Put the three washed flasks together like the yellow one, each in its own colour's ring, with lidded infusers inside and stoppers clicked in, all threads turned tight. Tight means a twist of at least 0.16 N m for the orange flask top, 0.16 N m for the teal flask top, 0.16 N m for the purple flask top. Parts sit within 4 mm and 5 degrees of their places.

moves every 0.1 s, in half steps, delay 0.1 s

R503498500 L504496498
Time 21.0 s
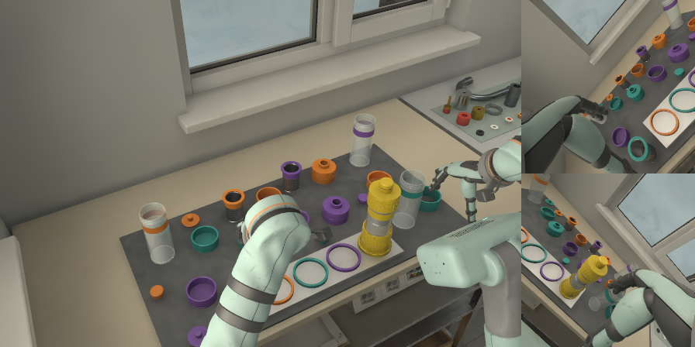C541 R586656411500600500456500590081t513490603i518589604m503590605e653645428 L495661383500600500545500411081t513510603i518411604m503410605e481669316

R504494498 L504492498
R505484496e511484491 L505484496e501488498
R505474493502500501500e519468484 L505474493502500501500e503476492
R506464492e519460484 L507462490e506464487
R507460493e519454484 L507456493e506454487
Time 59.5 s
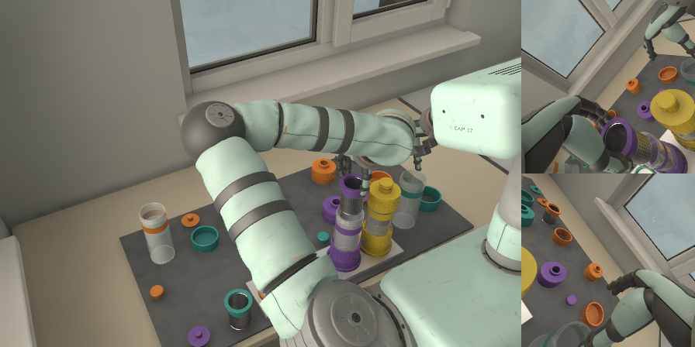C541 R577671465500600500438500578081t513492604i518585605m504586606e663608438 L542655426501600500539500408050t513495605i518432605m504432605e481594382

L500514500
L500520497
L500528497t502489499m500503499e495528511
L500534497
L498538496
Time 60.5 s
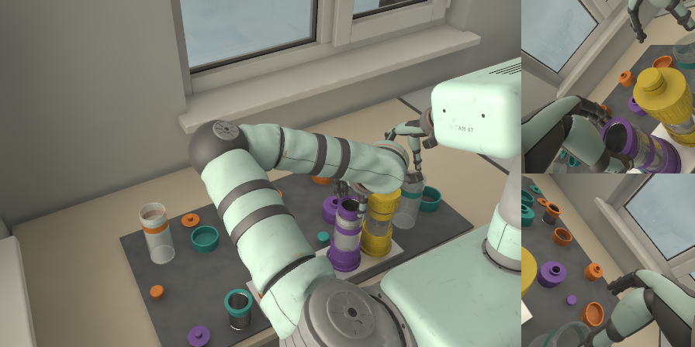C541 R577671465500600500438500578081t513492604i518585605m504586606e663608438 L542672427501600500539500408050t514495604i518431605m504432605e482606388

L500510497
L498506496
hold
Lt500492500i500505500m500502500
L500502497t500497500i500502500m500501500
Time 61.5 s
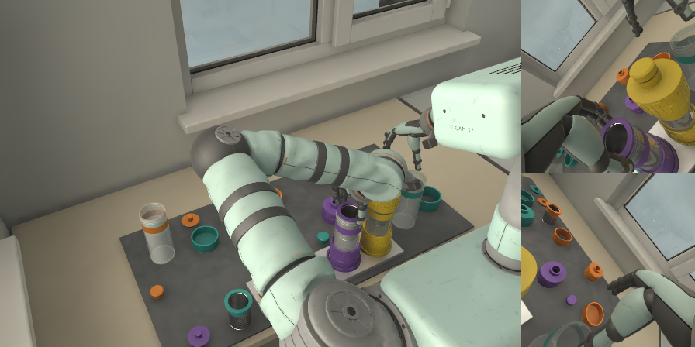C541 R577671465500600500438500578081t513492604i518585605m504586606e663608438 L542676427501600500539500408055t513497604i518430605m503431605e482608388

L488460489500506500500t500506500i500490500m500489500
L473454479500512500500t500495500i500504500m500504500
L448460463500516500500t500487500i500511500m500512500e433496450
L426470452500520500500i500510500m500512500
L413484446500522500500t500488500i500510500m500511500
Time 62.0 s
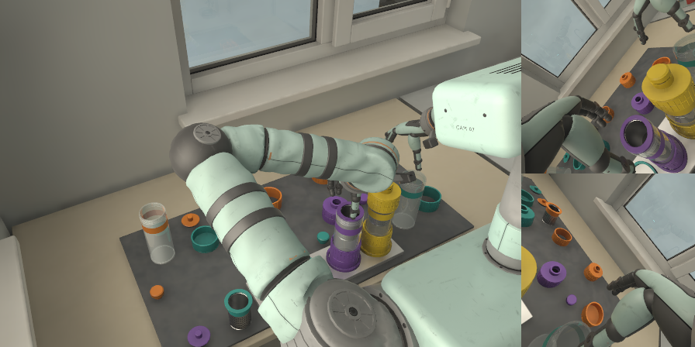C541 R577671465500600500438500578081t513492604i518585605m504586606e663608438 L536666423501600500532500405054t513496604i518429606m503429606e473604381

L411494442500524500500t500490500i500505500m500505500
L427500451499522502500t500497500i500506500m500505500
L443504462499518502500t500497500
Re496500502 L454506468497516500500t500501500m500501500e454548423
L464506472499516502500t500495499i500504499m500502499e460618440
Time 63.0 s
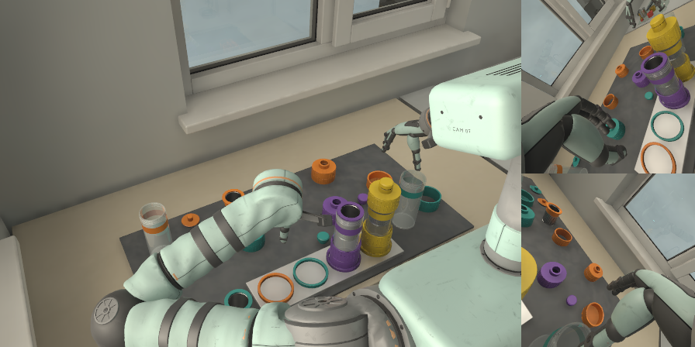C541 R576671465500600500438500578081t513492604i518585605m504586606e663608438 L505667404501600500500500400027t513481604i518442605m503441605e448653343

L471508479500508503500e543588474
L451518468500516503500e538578443
L429530455500524500500e541576411
L418540447500528500500e547570406
L418544447500528503500e553558418
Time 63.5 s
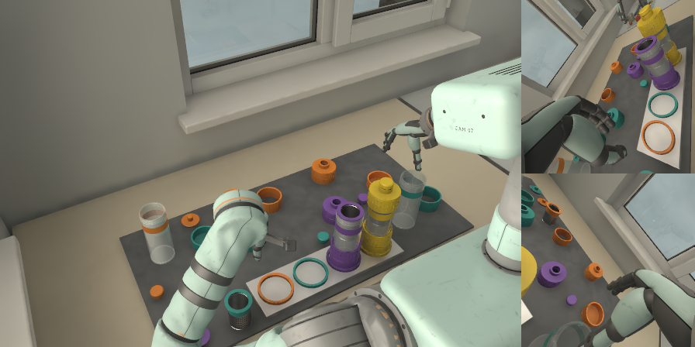C541 R577671465500600500438500578081t513492604i518585605m504586606e663608438 L492672396501600500487500401028t513481604i518441605m503440605e460679328

L423552450499528502500e555550433
L427560454499526502500e553542449
L434570458499526502500e555540463
L442576464500524500500e552534478
L455576470500522500500e549530490
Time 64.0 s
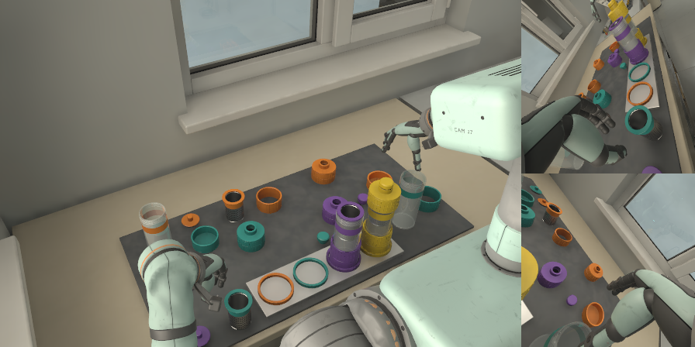C541 R576671464500600500438500578081t513492604i518585605m504586606e663608438 L471688383500600500461500408028t513481604i518441605m503440605e475692311

L469570478499518502500e543526501
L482556487499512502500e534520507
L492538494499508502500e526514508
R501498498 L498518499
L501504498
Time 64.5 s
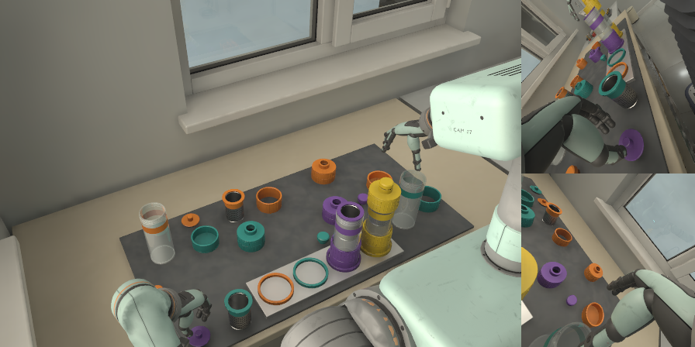C541 R576671465500600500438500578081t513492604i518585605m504586606e663608438 L463705377500600500448500415028t513481604i518441605m503440605e485699310

L501498498500500500500
hold
L503498500
L503504502
L502510504t500498500i500502500m500502500
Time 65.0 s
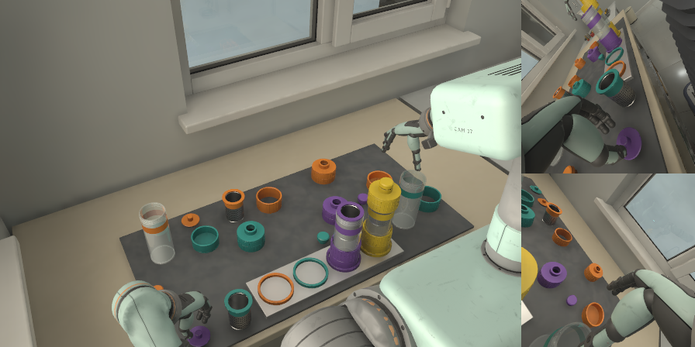C541 R576671465500600500438500578081t513492604i518585605m504586606e663608438 L463706378500600500448500415028t513481604i518441605m503440605e486699310

L503518502t500495500i500505500m500505500
L503522500
L501520498t500496500i500505500m500505500
L500514497t500496500i500505500m500505500
L501508498t500496500i500505500m500505500
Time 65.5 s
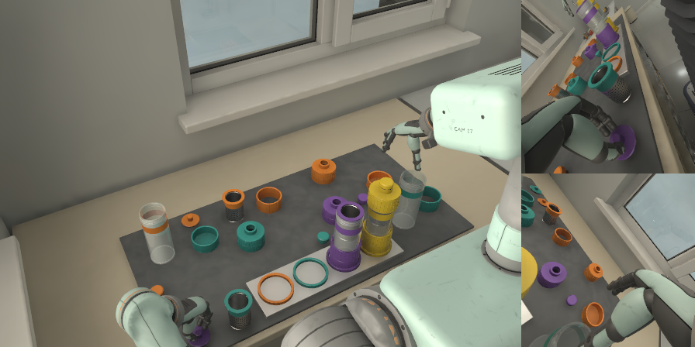C541 R576671465500600500438500578081t513492604i518585605m504586606e663608438 L463712378500600500448500415018t513476604i518446605m503446605e490701312

L501504498t500496500i500505500m500505500
Lt500496500i500505500m500505500
Lt500501500i500502500m500505500
Lt500501500i500500499m500505500
Lt500499500i500502500m500501500
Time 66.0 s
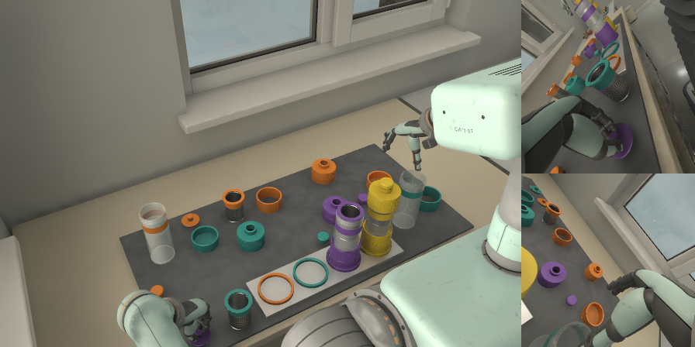C541 R576671465500600500438500578081t513492604i518585605m504586606e663608438 L463713378500600500448500415010t513474605i518451606m503453606e492701312

Lt500493498i499505499m500500499
Lt501490498i499506499m500500499
Lm500501499
L500488500t501492498m500502499
L500476500i500506498e484494501
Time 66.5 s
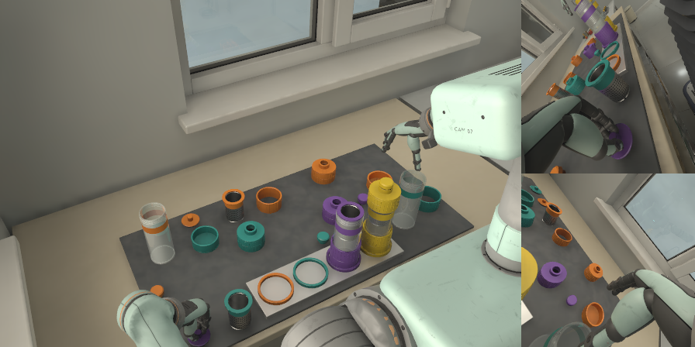C541 R576671465500600500438500578081t513492604i518585605m504586606e663608438 L463713378500600500448500415007t513472605i518452606m503453605e492701312

L501452498e467486494
L504430501e446474486
L510416507e432462489
L518406515501498498500t501492498i499507498m501503499e425454498
L527406524501494498500t501491497i499508497e429454514
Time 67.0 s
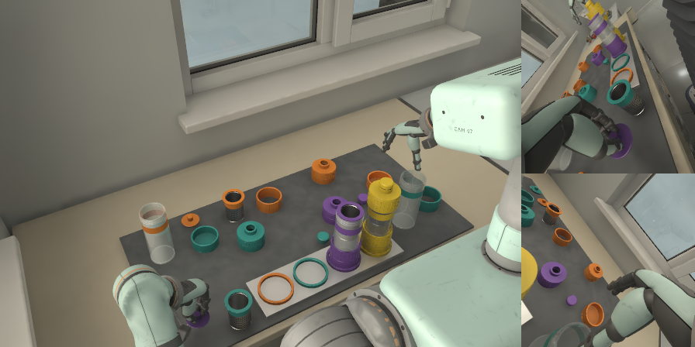C541 R576671464500600500438500578081t513492604i518585605m504586606e663608438 L464696380500600500448500415007t513472605i518452606m503453605e480696310

L536412533501494498500t501490497e435454525
L547420541500494500500e442454540
L556426545500492500500e450454550
L564436548501492498500e460458560
L569444549501492498500e469462568
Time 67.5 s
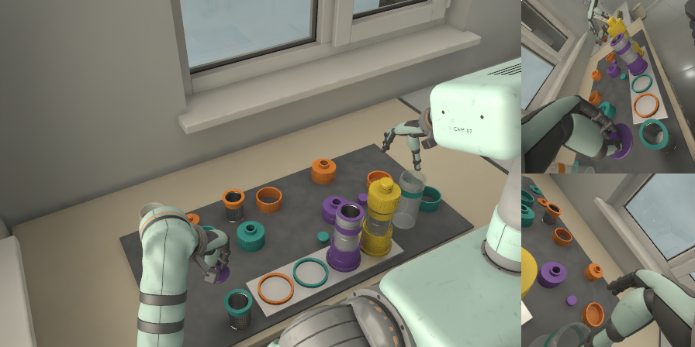C541 R576671465500600500438500579081t513492604i518585605m504586606e663608438 L477674391499600499454499411007t513472605i518452606m504453605e462682318

L575452550501492498500e476464576
L579458551503492500500e485464583
L583464549504492498500e496466585
L586470548502492497500e505468589
L589478548501492498500e517472593
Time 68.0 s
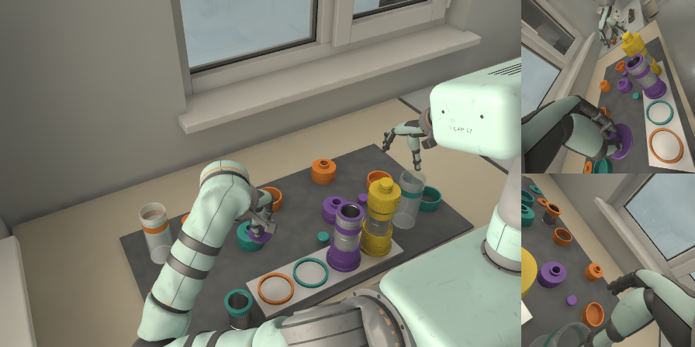C541 R576671465500600500438500578081t513492604i518585605m504586606e663608438 L498663405500600500461499408007t513472605i518452606m504453605e456670339

L591482547503492500500e527474593
L593488546503492500500e537478590
L592494543501492498500e545484586
L593500541501494498500e554490580
L593506539501494498500e562496571
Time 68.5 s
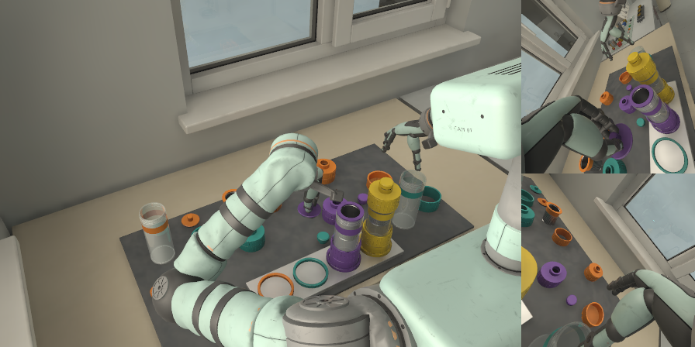C541 R576671465500600500438500578081t513492604i518585605m504586606e663608438 L522661417499600499469499405007t513472605i518452606m504453605e463662364

L586514534e563508557
L571520528e558518539
L549518520503500500500e545522522
L529514511
L513508502
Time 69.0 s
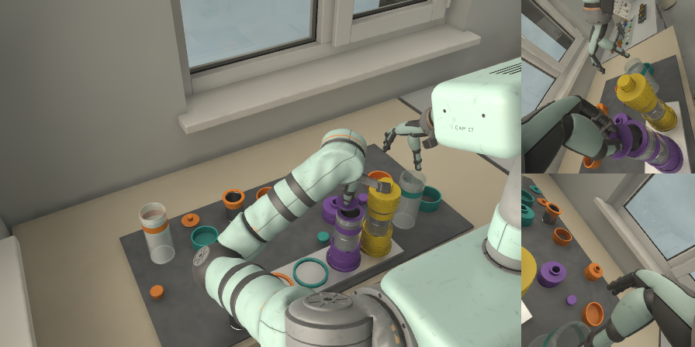C541 R577671465500600500438500578081t513492604i518585605m504586606e663608438 L541666426499600499471499404007t513472605i518452606m504453605e477663378

hold
hold
hold
L503500500501500498500
L506506502502500497500
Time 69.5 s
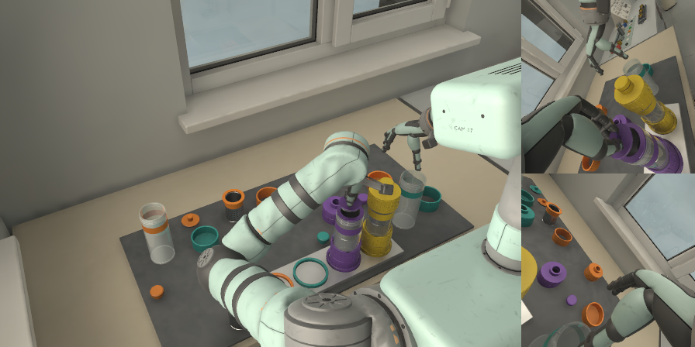C541 R576671465500600500438500578081t513492604i518585605m504586606e663608438 L542667426500600500471500404007t513472605i518452606m504453605e479664378

L503512500
L500516497
L500514497
L500512497
L498510496
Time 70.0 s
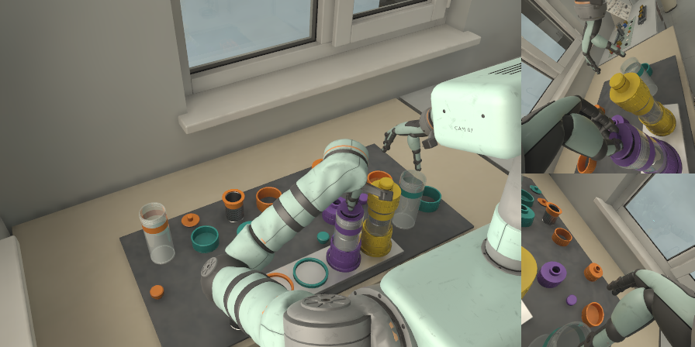C541 R576671465500600500438500578081t513492604i518585605m504586606e663608438 L543671427501600501471501404007t513472605i518452606m504453605e481668376

L500506497t502490497
hold
Lt502492498i500505498m500502499
Lt501497499i500502499m500501499
Lt500501500i500499500m500499500
Lm500498500
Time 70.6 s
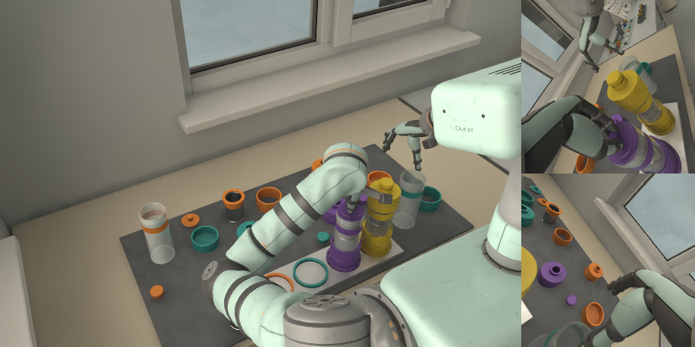C541 R576671465500600500438500578081t513492604i518585605m504586606e663608438 L543673427501600501471501404008t513473605i518451606m504453605e481670375

L498496496t500502500i500498500m500498500
L498488496t500502500i500498500m500497500
L500476497500502500500t500506500i500493500m500493500
L502464504500506500500t500507500i500491500m500491500e502478518
L504458515500510500500t500500499i500498500m500497500e508476523
L506464536500518500500t500503500i499495500m500495500e520482524
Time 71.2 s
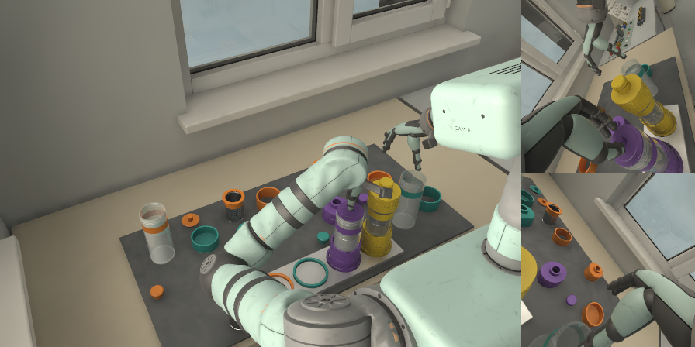C541 R576671465500600500438500578081t513492604i518585605m504586606e663608438 L543668427501600501469501405021t513478605i518445606m504446605e481667377

L510476556500524500500t500508500i499492500m500491500e533494523
L508496569500528500500t500514500i500486499m500485500e538502519
L506516575502532501500t500517500i500483499m500483500e526496516
L499534570503534500500t500518500i500482500m500482500e515494510
L495548563503534500500t500517500i500483500m500483500e505492506
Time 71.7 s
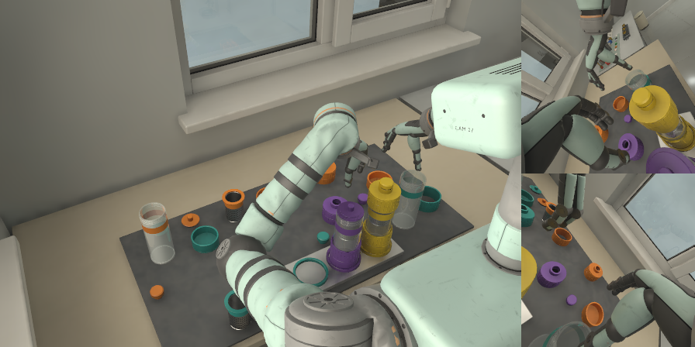C541 R577671465500600500438500579081t513492604i518585605m504586606e663608438 L545665444501600499448500415047t513491605i518431605m504430605e488663384

L490560552503534500500e498490506
L488568545503534500500t500506499e497490505
L488576538502534501500e507498505
L488580531502532501500
L490576525503528500500
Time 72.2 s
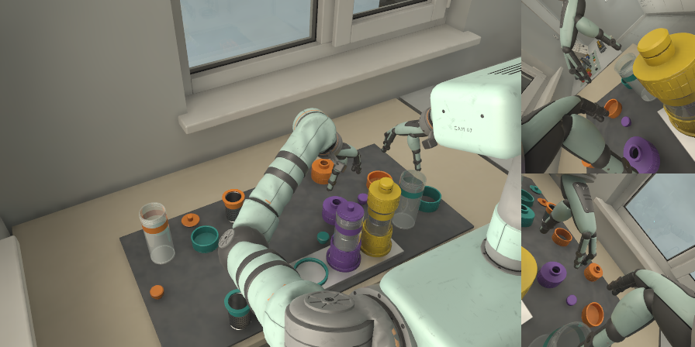C541 R576671465500600500438500578081t513492604i518585605m504586606e663608438 L543683459500600499423500436081t513507604i518414605m504414605e489661386

L495566518503522500500
L497548510502516501500
L498530506502510501500
L499512502
hold
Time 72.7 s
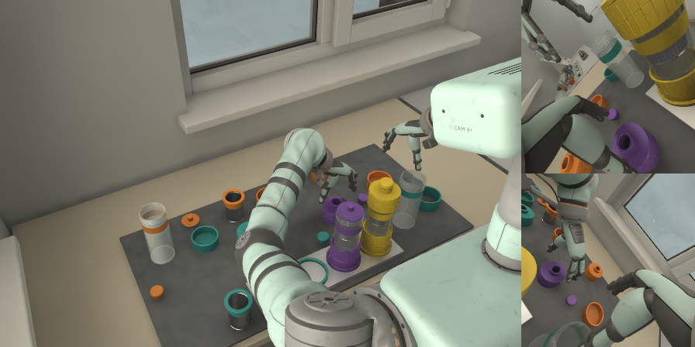C541 R577671465500600500438500578081t513492604i518585605m504586606e663608438 L542699464500600500412500452081t513508604i518414605m504414605e496664387

hold
hold
hold
L500508497
L502518497t500495501i500501500m500503500
L502528497t500493501i500504500m500505500
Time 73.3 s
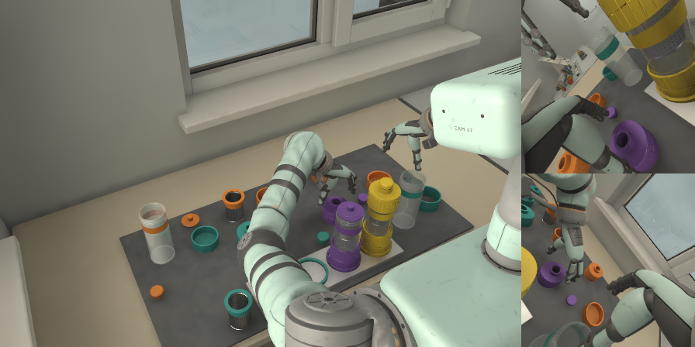C541 R576671465500600500438500578081t513492604i518585605m504586606e663608438 L542702464500600500412500452081t513508604i518414605m504414605e496664387

L501534496
L500530497t500496500i500504500m500505500
L500520497t500497500i500504500m500505500
L500512497t500502500i500505500m500505500
L500504497i500504500m500505500
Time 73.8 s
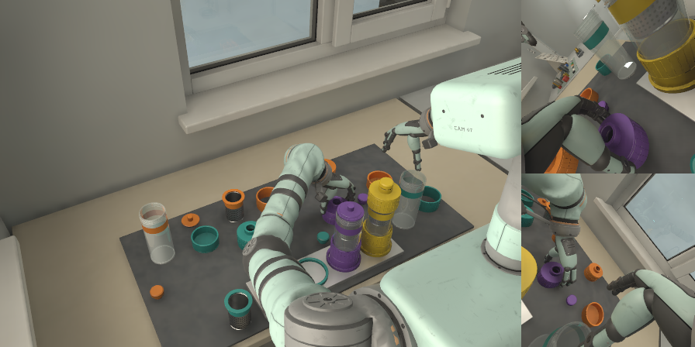C541 R576671465500600500438500578081t513492604i518585605m504586606e663608438 L542710464500600500412500453067t513501605i518421605m504421605e499667386

L500500497i500504500m500505500
Li500504500m500505500
Lt500501500i500505500m500505500
Li500505500m500505500
Lt500501500i500500499m500499500
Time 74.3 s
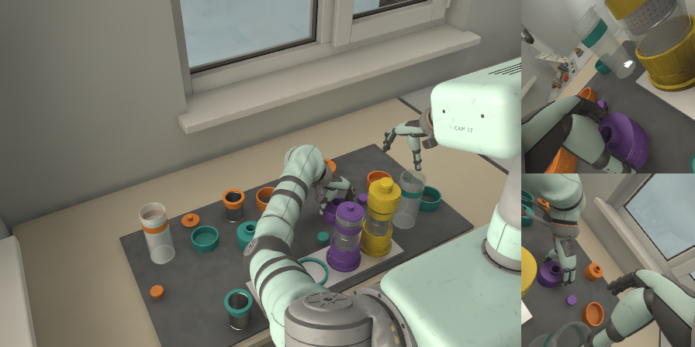C541 R577671465500600500438500578081t513492604i518585605m504586606e663608438 L542710464500600500412500452065t512504605i518427605m504428605e499667386

Lt500495501i500501500m500500499
Lt501489501i500503500m500501499
Lt501483501i500509500m500505499
Lt501481501i500512499m500507499
Lt500483501i499513499m500508499
Lt500482500i499514499m500509499
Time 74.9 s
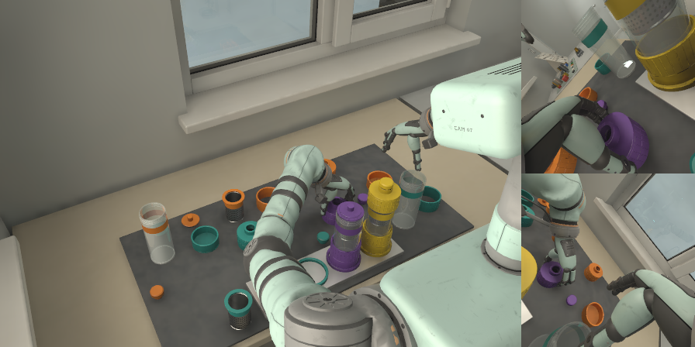C541 R576671465500600500438500578081t513492604i518585605m504586606e663608438 L542710464500600500412500452060t513500605i518427605m504428605e499667386

hold
hold
L501486496t500484501i500511500m500506500
L499470494t499486501i500509500
L498446496500494500500t499488501m501505500
L498426496500484500500t499489501i500508500m501505499
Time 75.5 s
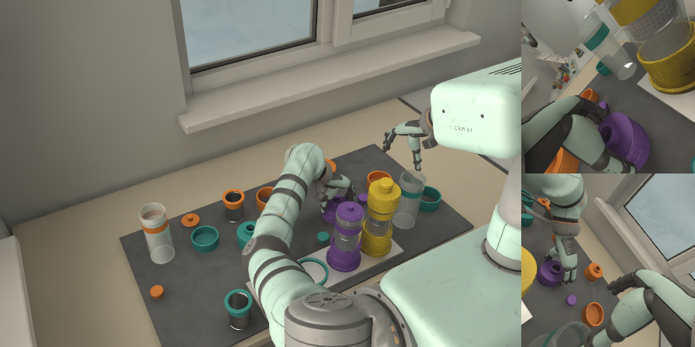C541 R576671465500600500438500578081t513492604i518585605m504586606e663608438 L542708464500600500412500453060t513501605i518428605m503429605e498667386

L500410493500476500500
L500402490500468500500t500490501i499507500
L499402487500466500500m500504499e464458506
L498408482500466500500
L499412477498464499500t501490501
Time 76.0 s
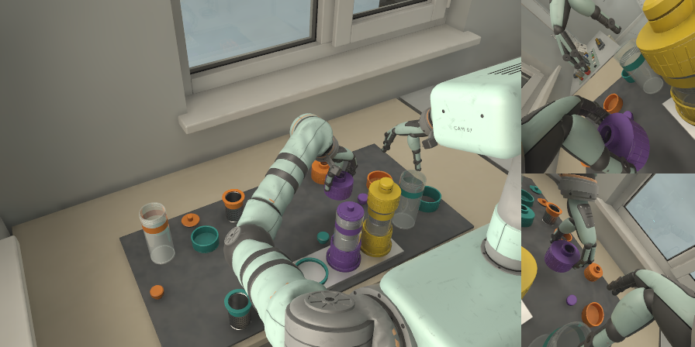C541 R576671465500600500438500578081t513492604i518585605m504586606e663608438 L542684463499600501426500433060t512502605i518428606m504429605e489659387

L500418473498464499500i500506500e468448504
L498422464501466498500t501491501
L498428454500466500500
L499438443498464499500t500491501
L499450433498464499500
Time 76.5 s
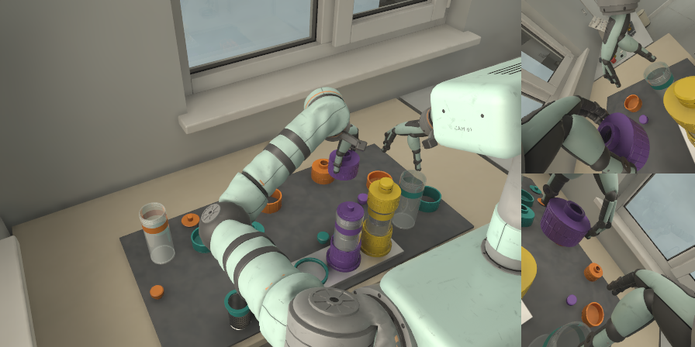C541 R576671465500600500438500578081t513492604i518585605m504586606e663608438 L542662454499600501452501412061t513502605i518428606m503429605e480646387

L498468423498466499500
L498488416498466499500
L500506417498468499500
L499516426497474500500e481480489
L499516446497482500500e490490493
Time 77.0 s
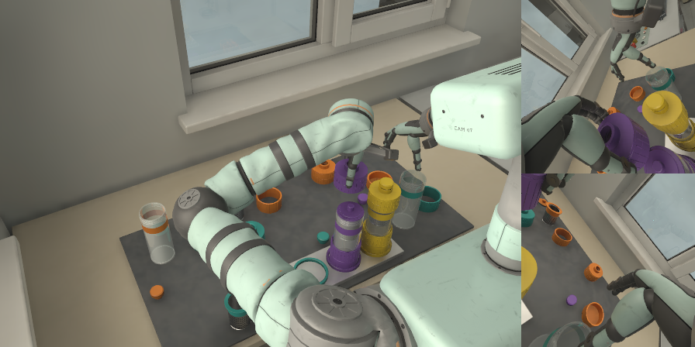C541 R576671465500600500438500578081t513492604i518585605m504586606e663608438 L542657434500600501483501401061t513502605i518428606m503429605e471635384

L499510467498488499500
L500506483
hold
hold
L500496497499500502500
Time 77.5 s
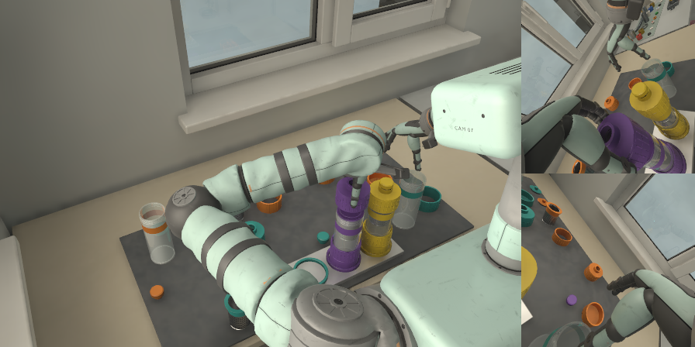C541 R576671465500600500438500578081t513492604i518585605m504586606e663608438 L542660426500600501493501400061t513502605i518428606m503429605e470633382

hold
hold
L502502501501500498500
L502508504503500500500
L502512501
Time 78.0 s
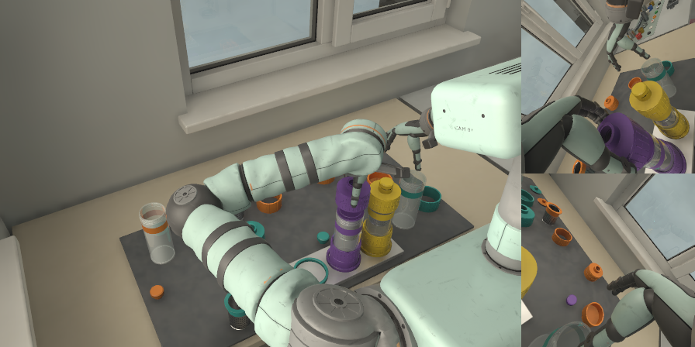C541 R576671465500600500438500578081t513492604i518585605m504586606e663608438 L542660427500600500493500400061t513502605i518428606m503429605e470633383

L501516498
L500526497
L500532497
L498528496
L498518496
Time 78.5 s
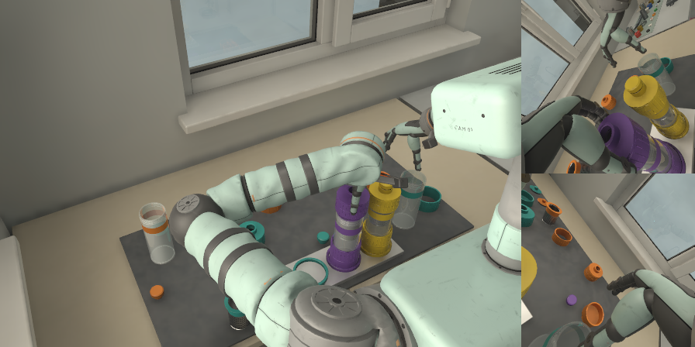C541 R576671465500600500438500578081t513492604i518585605m504586606e663608438 L542667427500600501493501400061t513502605i518428606m503429605e470638382

L500510497
L500506497
hold
Lt499493501i499505500m500503500
Lt500498500i500502500m500501500
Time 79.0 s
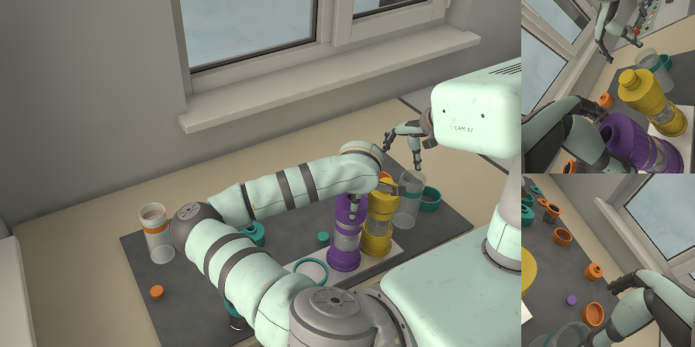C541 R576671465500600500438500578081t513492604i518585605m504586606e663608438 L542671427500600501493501400061t513502605i518428606m503429605e470641381

Lt500501500i500499500m500499500
Lt500501500i500499500m500499500
Lt500502500i500498500m500498500
L501486496t500502500i500497500m500497500
R498496496 L500474497501500498500t500505499i500492500m500493500e500492503
